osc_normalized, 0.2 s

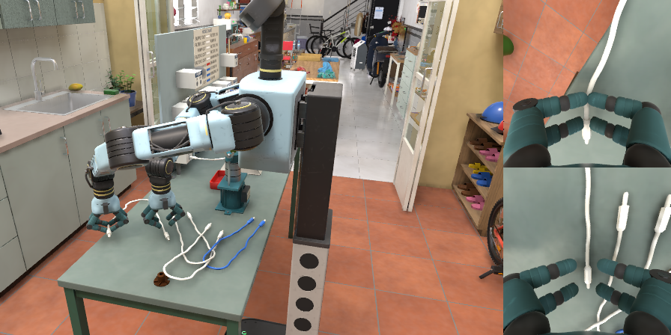R 379 60 30, 0 -1 -100, -79 -62 1, 22, tips 19 -19 109, 19 19 109, -19 19 109, -19 -19 109. L 539 131 25, 1 0 -100, -83 -56 -1, 0, tips 19 7 107, 19 -7 107, -19 -11 107, -19 10 107. Base. Camera -134 1056 722, 20 -90 -40, -97 -23 3

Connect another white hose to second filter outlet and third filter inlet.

[0.002, -0.011, -0.142, 0.008, 0.001, 0.013, 0.60, 0.000, 0.000, 0.000, 0.000, 0.000, 0.000, 0.000, 0.000, 0.000, 0.000, 0.000, 0.000, 0.000, 0.000, 0.000, 0.000, 0.000, 0.000, 1.00, 0.000, 0.000, 0.000, 0.000, 0.000, 0.000, 0.000, 0.000, 0.000, 0.000, 0.000, 0.000, 0.000, 0.000, 0.000]
